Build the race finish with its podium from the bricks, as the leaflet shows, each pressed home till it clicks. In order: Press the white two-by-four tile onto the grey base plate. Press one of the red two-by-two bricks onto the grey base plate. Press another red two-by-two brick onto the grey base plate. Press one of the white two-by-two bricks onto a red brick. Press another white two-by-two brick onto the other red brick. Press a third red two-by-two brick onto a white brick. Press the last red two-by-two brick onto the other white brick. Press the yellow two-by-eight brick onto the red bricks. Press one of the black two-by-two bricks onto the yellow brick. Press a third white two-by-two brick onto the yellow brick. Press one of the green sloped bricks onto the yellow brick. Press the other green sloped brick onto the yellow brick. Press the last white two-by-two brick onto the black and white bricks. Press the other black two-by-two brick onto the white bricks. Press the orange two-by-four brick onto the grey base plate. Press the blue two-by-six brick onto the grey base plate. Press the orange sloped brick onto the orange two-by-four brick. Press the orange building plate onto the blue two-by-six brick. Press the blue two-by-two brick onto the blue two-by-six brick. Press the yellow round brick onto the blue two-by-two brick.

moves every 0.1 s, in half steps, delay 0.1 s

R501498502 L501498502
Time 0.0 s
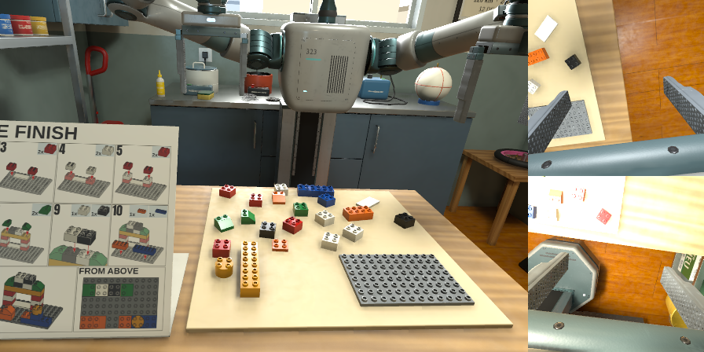C523 R472535456500600500400500494128e407481510 L619535415500600500600500506128e671479482

B501499496
B504496485
B507493471
B510490457
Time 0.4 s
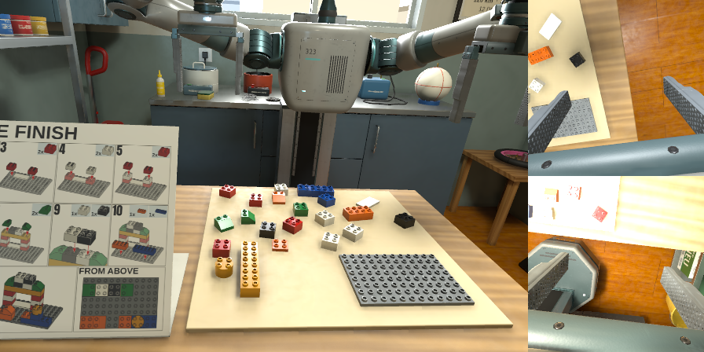C523 R468535458500600500400500498128e405481512 L613535413500600500600500503128e668479479

B513487446
B515484437
B516482432
B516482429
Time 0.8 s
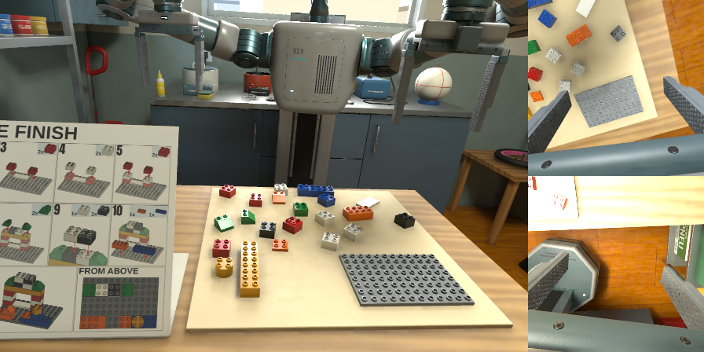C523 R441535468500600500401500515128e390481531 L576535398500600500599500485128e645479457

B516483430
B515484434
B513485441
B511488450
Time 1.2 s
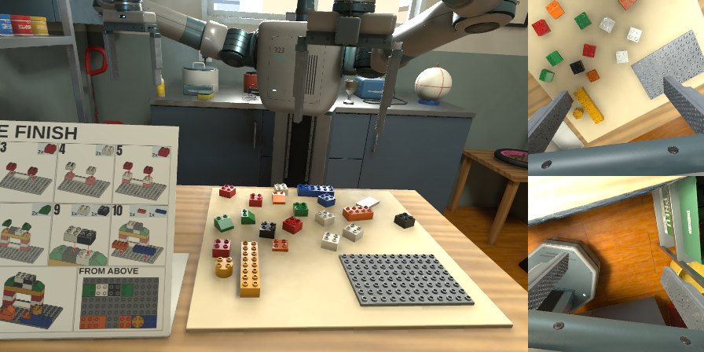C523 R412535488501600500406501535128e376481560 L530535391500600500594500465128e609479434

B509491463
B506495477
R507496500
hold
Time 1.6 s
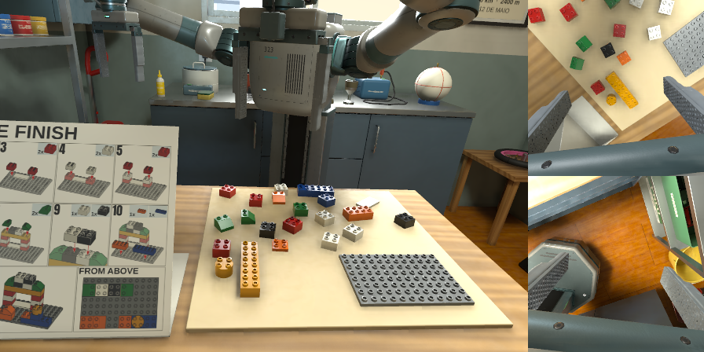C523 R400536499501600500410501544128e370481577 L508535391501600500590499456128e587479424

hold
hold
hold
hold
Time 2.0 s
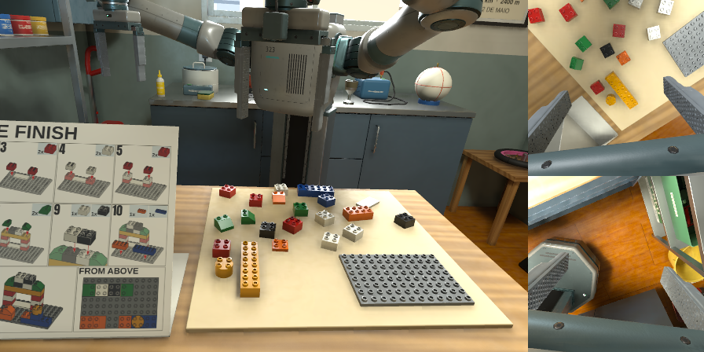C523 R401535499501600500410500544128e370481577 L509535391500600500590500456128e587479424

hold
hold
L506488484499482503500
L507478467499464503500
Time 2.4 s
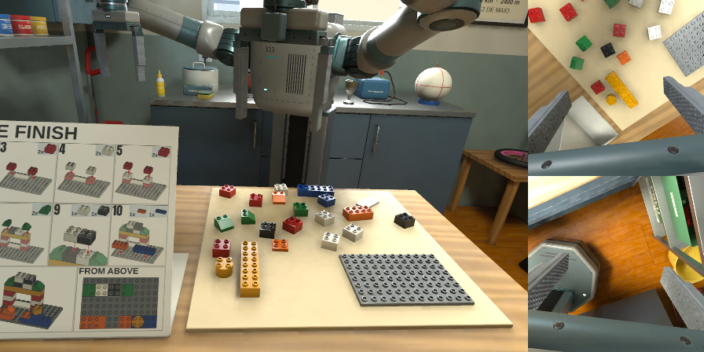C523 R401535499501600500410501544128e370481577 L509535391500600500590500457128e587479424

L508466447500440507500
L506462433501424509500
L503458426503412512500
L499460423504404514500
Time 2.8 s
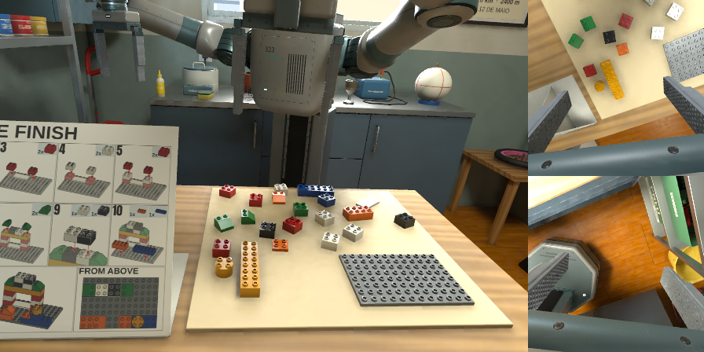C523 R401535499501600500410500544128e370481577 L510530382496600500599504489128e585478424

L494462427506400516500
L491466429508400519500
L484472433511400519500
L479478437513400523500e460500501
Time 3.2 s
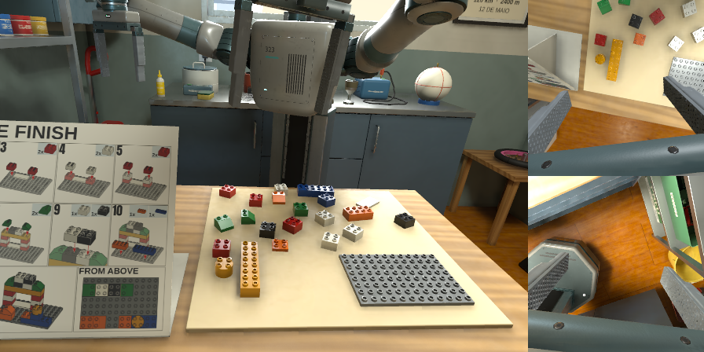C523 R401535499501600500410500544128e370481577 L508524370487599500590511543128e580477425

L474482443516400523500
L469486446518402524500
L463492452524402525500
L459498457527402525500
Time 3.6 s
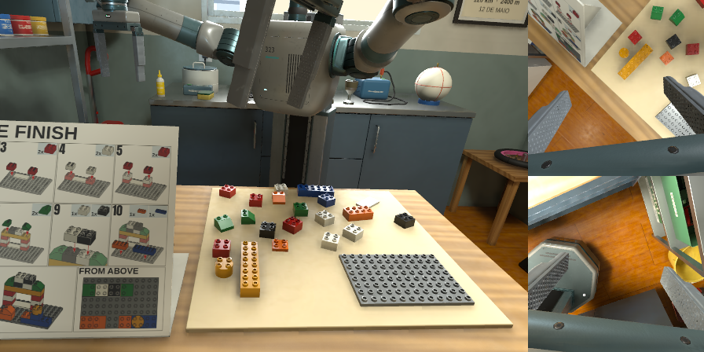C523 R401535499501600500410500544128e370481577 L504522360475597499551514585128e574477425

L453502462531404528500
L449508467533404528500
L443514473536406529500
L438516476540408531500
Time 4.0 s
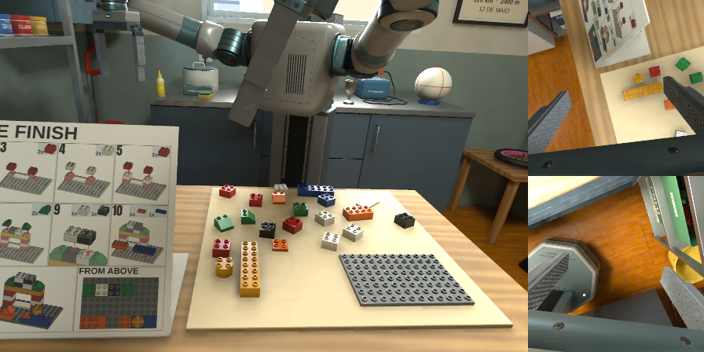C523 R401535499501600500410500544128e370481577 L496523354461592499498500600128e568480424

L433522482544410530500
L429528487548412533500
L423534494554414534500
L420536496555418535500
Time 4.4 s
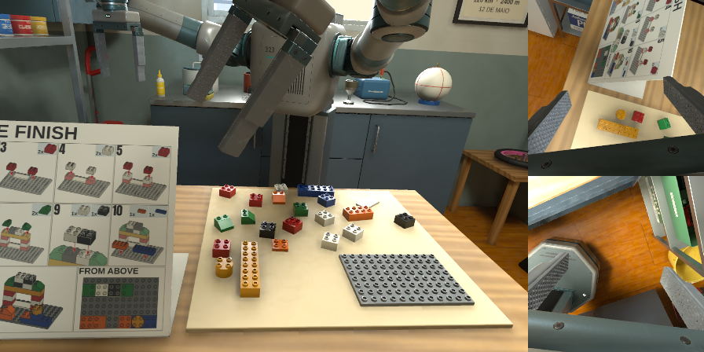C523 R401535499501600500410501544128e370481577 L484527351447585498453472584128e565486423

L421538500556424533500
L426538504554432531500
L435534507546446525500
L451526509536458522500
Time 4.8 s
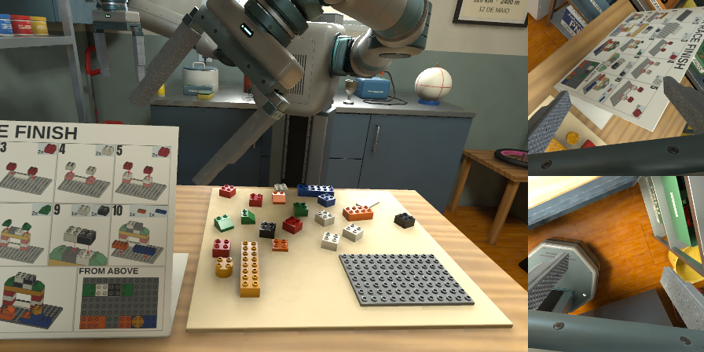C523 R401535499501600500410501544128e370481577 L471533350434575498433442545128e565493421

L468514507522474514500
hold
L498502504
hold
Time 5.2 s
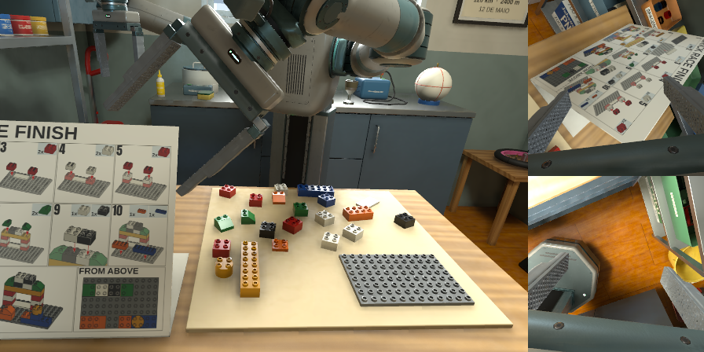C523 R401535499501600500410501544128e370481577 L466536351429570497432432527128e566497421

L504498502500500500500
hold
hold
L502498503
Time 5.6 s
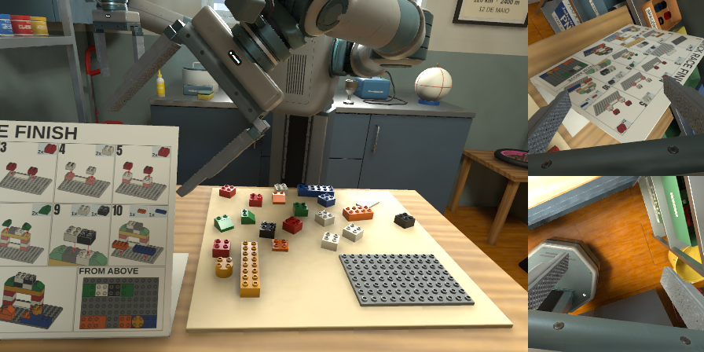C523 R401535499501600500410501544128e370481577 L466536351429570497432432527128e566498421

hold
hold
L504498507
hold
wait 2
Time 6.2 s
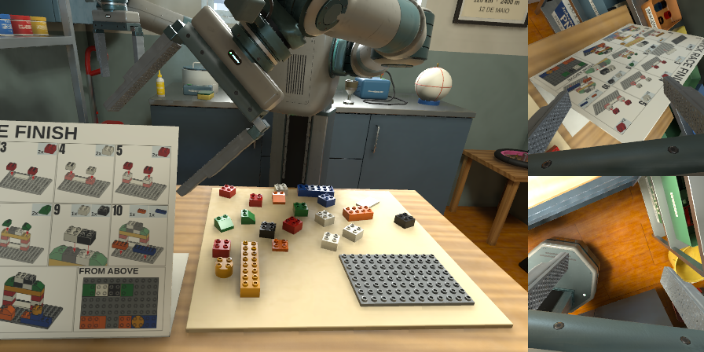C523 R401535499501600500410501544128e370481577 L466536351429570497432432527128e567498420

hold
L525496505500500500460e515496497
L549494508499500498460e545488496
L578494515499500496460
L599498525502500492460
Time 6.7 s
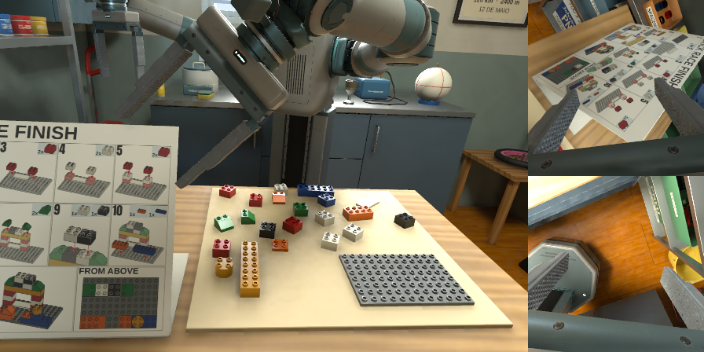C523 R400535499501600500410501544128e370481577 L468536351429570496432432527089e571497420

L622502539502502484468
L638508552501504476500
L650514570497508466500
L656520586495512457500
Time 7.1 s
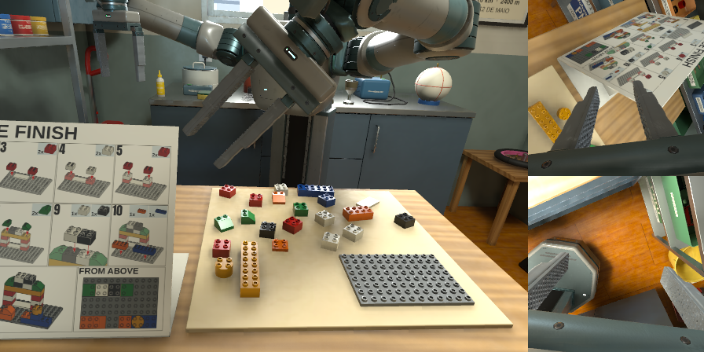C523 R401535499501600500410501544128e370481577 L489536358436577497426439528047e595491422

L658526599493518450500
L656530607490524446500e590454534
L653536614491528443500e576454534
L648538620493532442500e568462534
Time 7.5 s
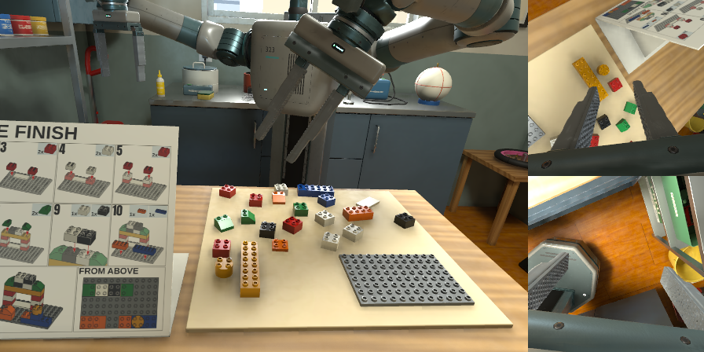C523 R401535499501600500410501544128e370481577 L510540371454589497417458536047e608485426

L643542623495536446500e562472531
L637544625495538450500e558482529
L631548627497538456500e563494530
L626552630499538462500e569506531
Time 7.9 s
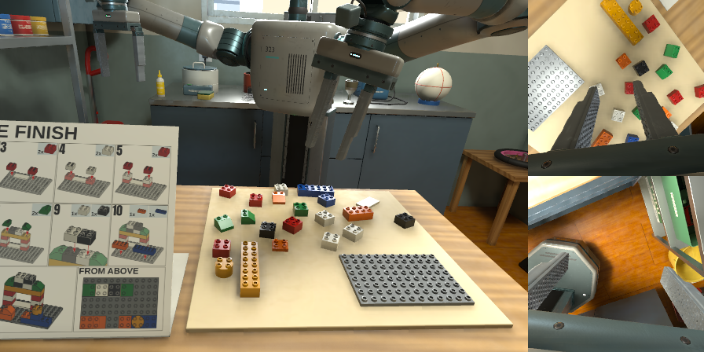C523 R401535499501600500410501544128e370481577 L533547390481598499416485553047e621480432

L617558631501534473500e578520534
L610562631502530482500e585536537
L601570630502524489500e590548541
L593574625501518494500e591554545
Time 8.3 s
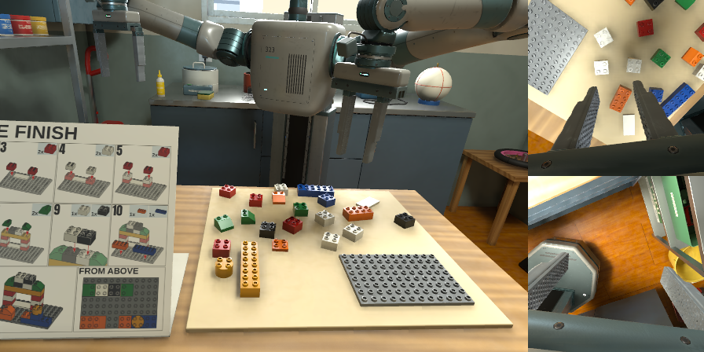C523 R401535499501600500410501544128e370481577 L552556411498600499427499568047e634482438

L581578614e583554545
L571580602502506499500
L560580585
L547578570
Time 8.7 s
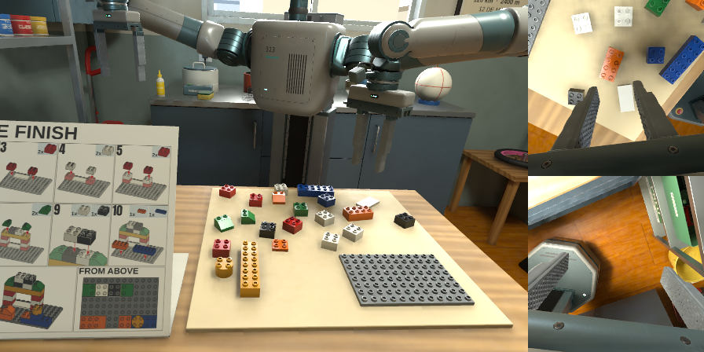C523 R401535499501600500410501544128e370481577 L566569430500600499432501573047e649491446

L536572553
L526564538
L519552525
L514542517
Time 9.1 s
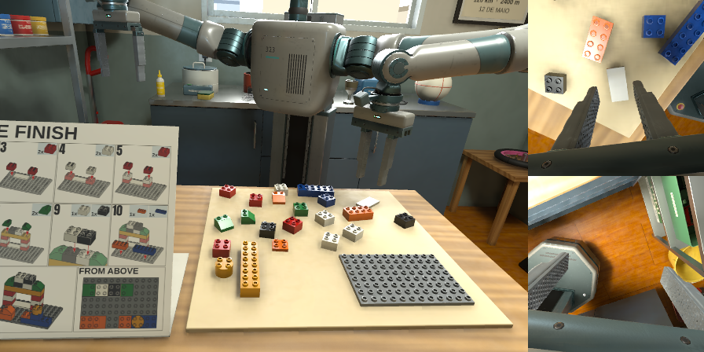C523 R401535499501600500410500544128e370481577 L572581439500600500432500574047e655499450

L507526510
hold
hold
L501500502
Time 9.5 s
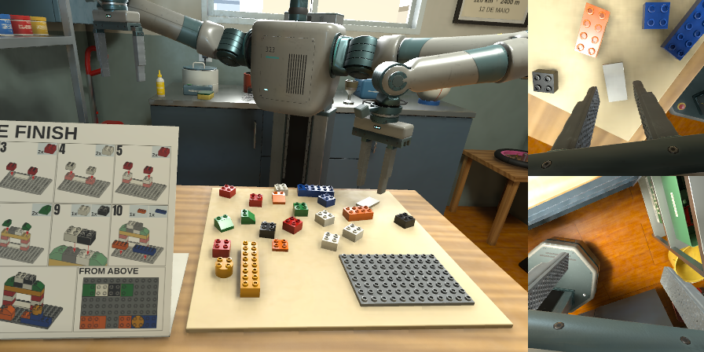C523 R401535498501600500410500544128e370481577 L574587441500600500432500574047e656502450

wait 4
L500498500
hold
hold
L500498500
hold
hold
hold
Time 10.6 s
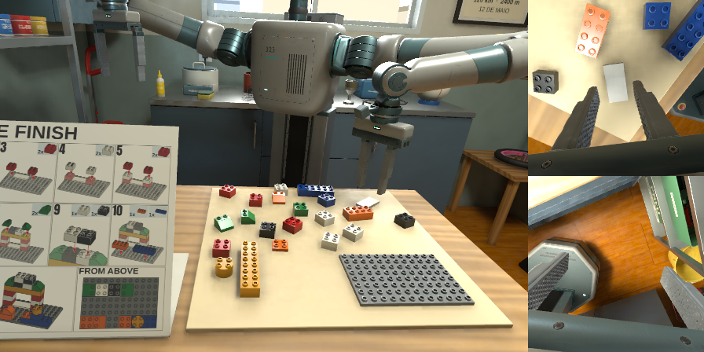C523 R401535499501600500410500544128e370481577 L574587441500600500432500574047e656502450

L505512504
L508526504
L509542506
L505550504
L502544503e498526494
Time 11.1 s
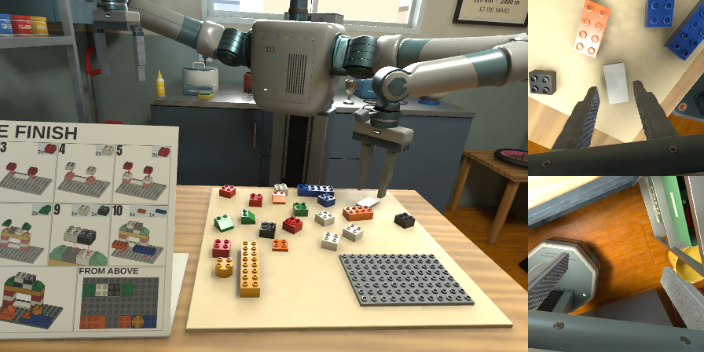C523 R401535499501600500410500544128e370481577 L574590441500600500432500574047e656503450

L501534502
hold
L501508502
hold
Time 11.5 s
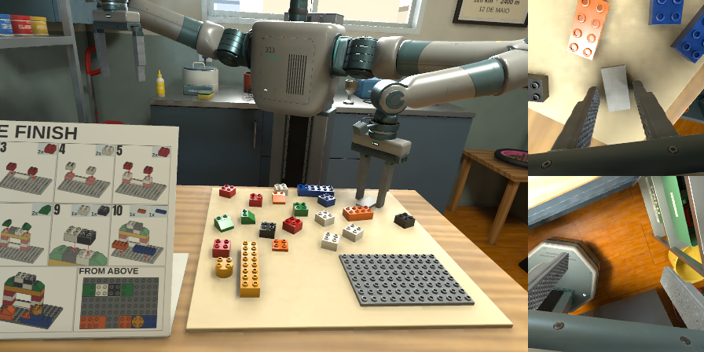C523 R401535498501600500410500544128e370481577 L575597441501600500432500574047e656507450

hold
hold
L501498502500500500471
hold
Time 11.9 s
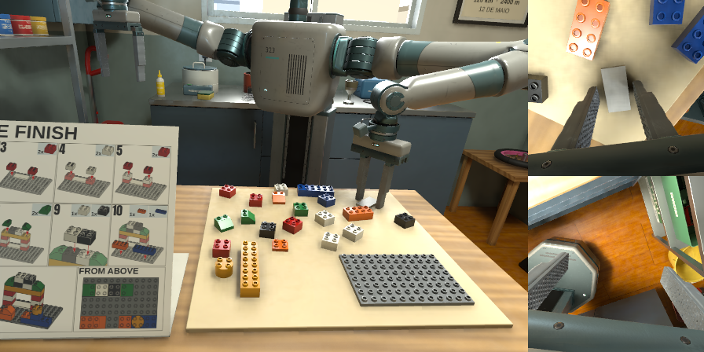C523 R401535499501600500410500544128e370481577 L575597441500600500432500574047e656507450

hold
hold
L500496500
L500482500
L500464500
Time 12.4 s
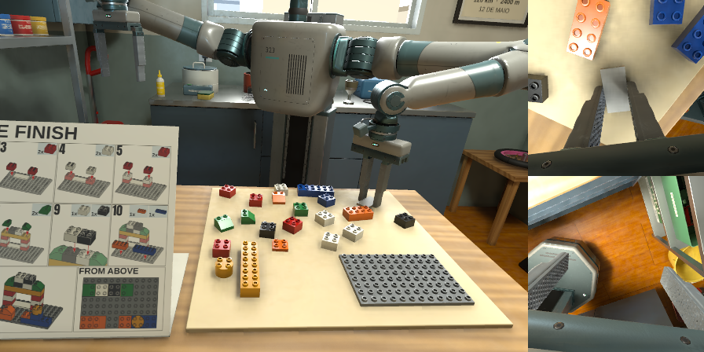C523 R401535499501600500410500544128e370481577 L575597441500600500432500574031e656507450

L499442496500502500500
L500424486500506500500
L501412466500510500500
L503406443500514500500
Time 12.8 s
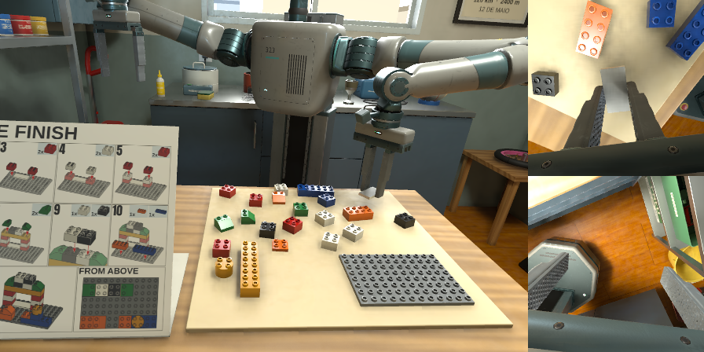C523 R401535499501600500410500544128e370481577 L575588439500600500434500575031e657505451

L504416416500520500500
L505432396500526500500
L505454379500530500500e473472477
L506474369499532498500
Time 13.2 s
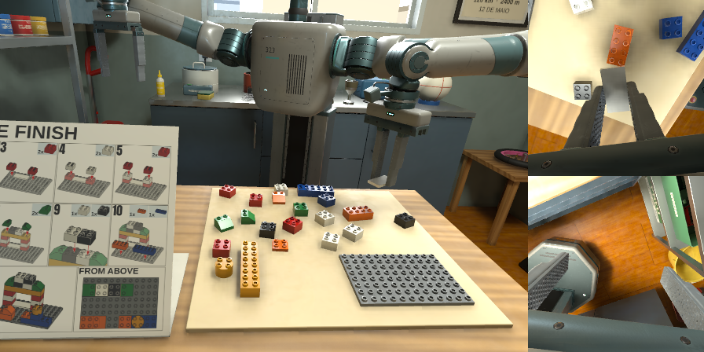C523 R401535499501600500410500544128e370481577 L575575426500600501443499582031e657501451

L505492364497532499500
L507506363497534499500
L507520363497534499500
L505528364497534499500
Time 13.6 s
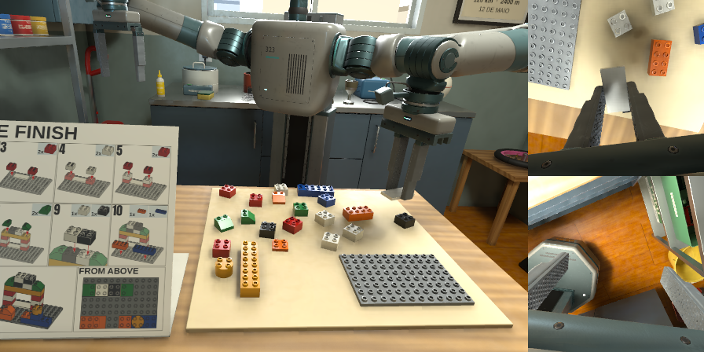C523 R401535498501600500410500544128e370481577 L576574404500600501459499591031e651498446

L505536367497532499500e437500453
L505542371497530499500
L505546381497528499500
L505548393496526501500
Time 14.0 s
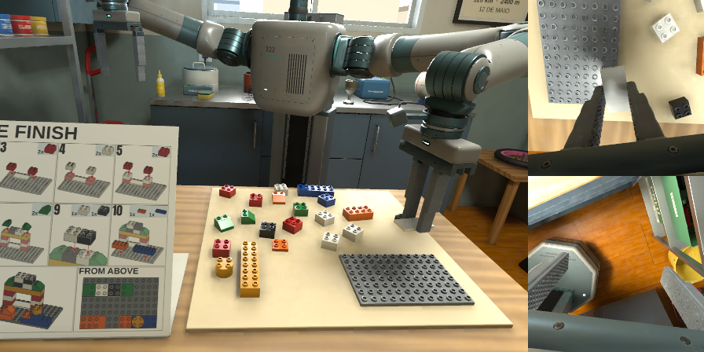C523 R401535498500600500410500544128e370481577 L577580380500600502478498597031e638499436

L505548407496524501500
L505546422496520501500
L503542440497516499500
L502538453497512499500
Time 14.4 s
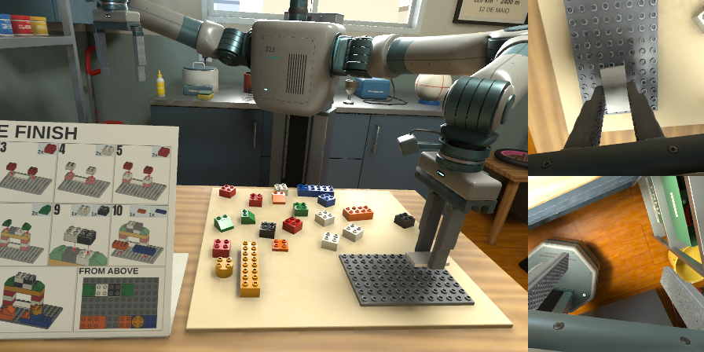C523 R401535498500600500410500544128e370481577 L578587367500600501488499599031e632502432

L500534471
L502528484
hold
hold
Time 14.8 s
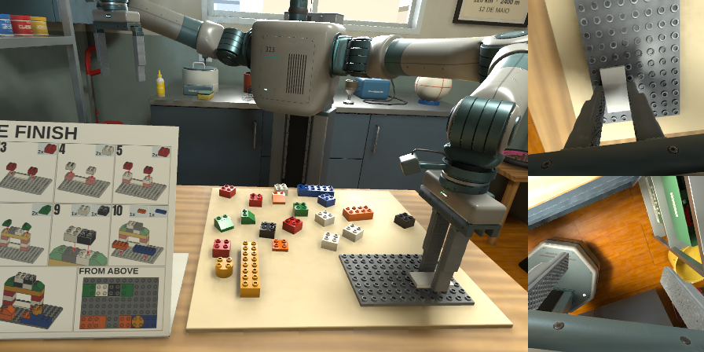C523 R401535498501600500410500544128e370481577 L578593362500600500493500600031e627505429

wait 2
L501500502
hold
L503500501
hold
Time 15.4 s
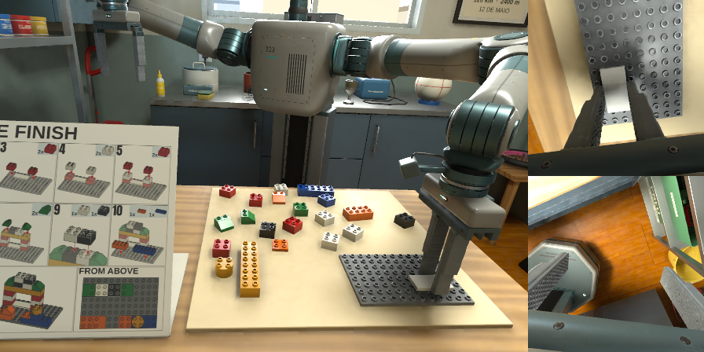C523 R401535499501600500410500544128e370481577 L578593362500600500493500600031e627506429

hold
hold
L496500501500502500500
L493502500
L494504502
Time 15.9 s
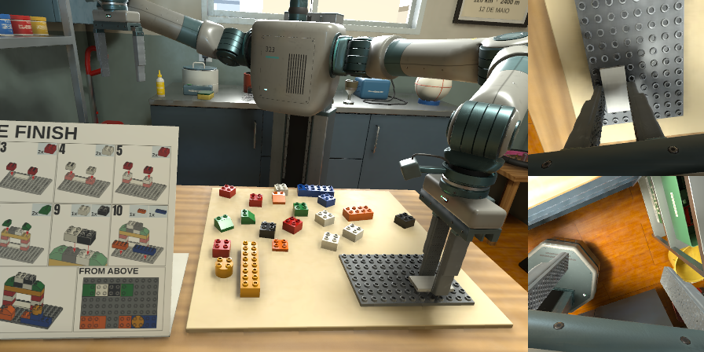C523 R401535499501600500410500544128e370481577 L578594362500600500493500600031e627506429

L499504503
L502504503
L503504501
L503506501
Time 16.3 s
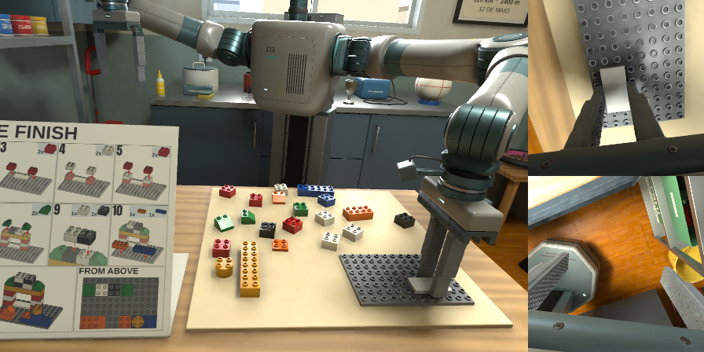C523 R401535498501600500410500544128e370481577 L577595362500600500493500600031e626506429

L501506502
hold
hold
L501506502500500500510
L501506502500500500506
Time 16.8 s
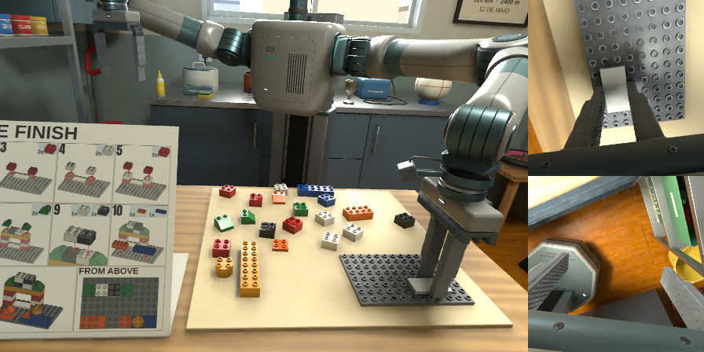C523 R401535499501600500410500544128e370481577 L577595361500600500493500600031e626507429

hold
hold
L501498502
L501484502
L499476503
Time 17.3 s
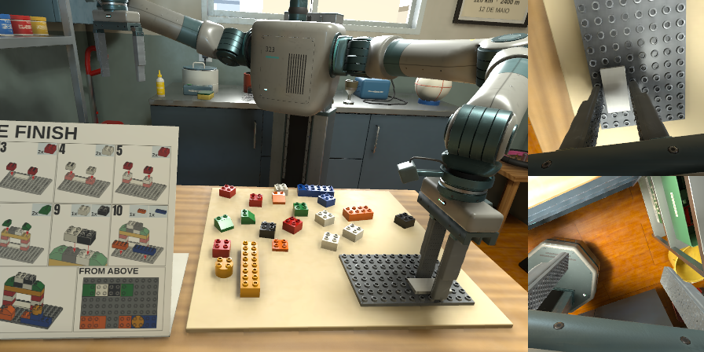C523 R401535499501600500410500544128e370481577 L577595361500600500493500600037e626507429

L497476502
L495484503
hold
hold
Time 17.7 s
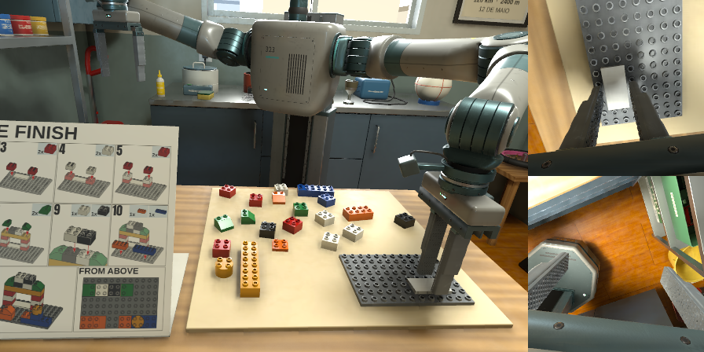C523 R401535499501600500410500544128e370481577 L577592362500600500493500600037e626506429

L498498501500500500472
hold
hold
hold
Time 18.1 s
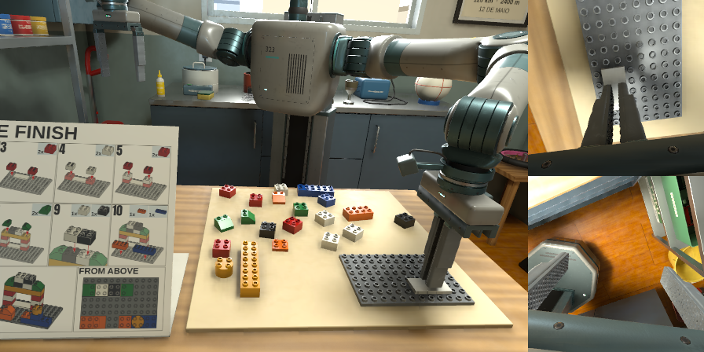C523 R401535498501600500410500544128e370481577 L577592361500600500493500600007e626505429

hold
L501504502
L501512502
L501520502
L501526502
L501530502e489512495
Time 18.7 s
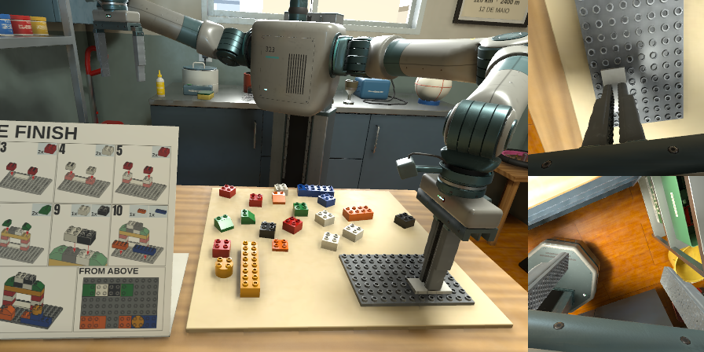C523 R401535499501600500410500544128e370481577 L577594361500600500493500600007e626506429

L502536503e489510495
L502538503
L502530503
L502516503
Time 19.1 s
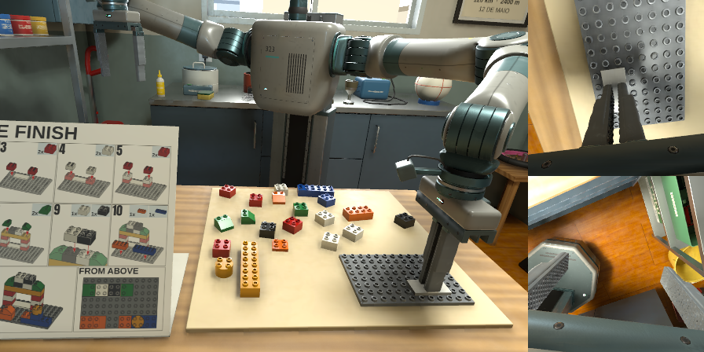C523 R401535499501600500410501544128e370481577 L577594361500600499493501600007e625506428

L502502503
L502500503
hold
hold
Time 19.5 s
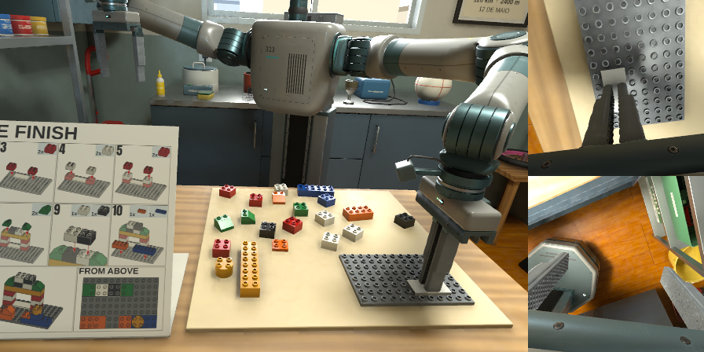C523 R401535498501600500410500544128e370481577 L577594361500600500493500600007e625506428

hold
hold
hold
L499496503
L499492503500500500540
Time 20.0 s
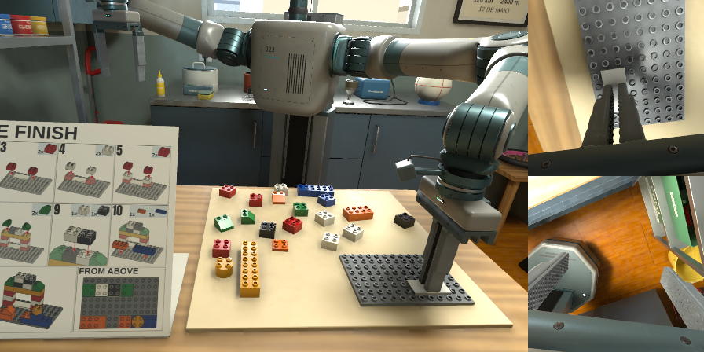C523 R401535499501600500410500544128e370481577 L577594361500600500493500600007e625506428

L494482509
L483470518
L466466535500502500500
L449468553
